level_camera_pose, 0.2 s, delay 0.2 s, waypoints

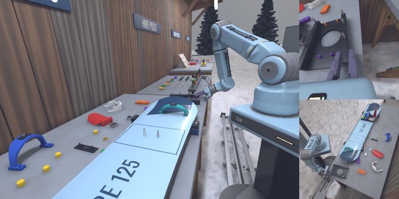R 306 298 996, -90 36 23, 25 0 97, 18. Base. Camera 325, -2 30 95, 100 7 0
R577575499410536523525500597018 B500500500

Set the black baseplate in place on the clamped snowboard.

R577573499410536524526500597010
